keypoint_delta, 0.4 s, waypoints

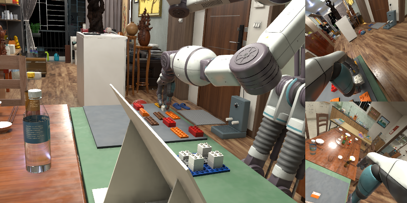R -94 -115 1280, 0 100 0, -98 0 -18, 119, tips 21 -14 152, 30 130 154, 6 130 155. L 76 356 1358, 0 100 2, 30 2 -95, 36, tips 21 -30 153, 33 -86 155, 9 -87 154. Camera 398, 1 25 97, 100 -5 0

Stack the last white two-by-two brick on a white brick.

R500500500 L500508500502500496499500505t500500500
